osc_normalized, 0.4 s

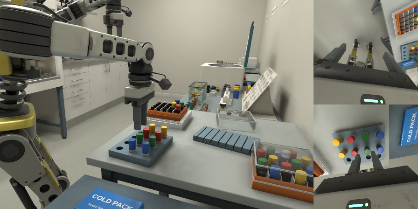R 308 -427 94, 0 0 -100, -78 -62 0, 32. L 402 27 326, 0 0 -100, 0 -100 0, 110. Base. Camera 25 -983 337, 50 82 -28, 86 -51 3

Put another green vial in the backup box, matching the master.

[-0.029, -0.016, -0.052, 0.000, 0.000, 0.000, 0.42, 0.000, 0.000, 0.000, 0.000, 0.000, 0.000, -1.00, 0.000, 0.000, 0.000]
